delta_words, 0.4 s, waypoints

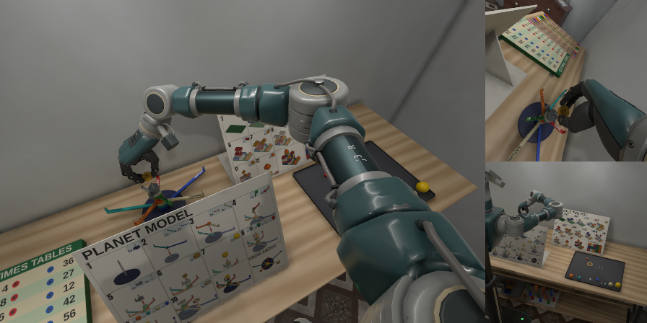R -259 506 375, 0 100 0, -91 0 -41, 18, tips 15 30 124, 24 62 125, 7 64 126, -10 43 56, -22 41 51. Base. Head -24 50. Camera 702, 0 77 64, 100 0 0

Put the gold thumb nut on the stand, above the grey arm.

R down 21 away 1 tipaway 1 tipleft 1 close 15t501515496i499494498m500492497r500500500l500500500 B500500500
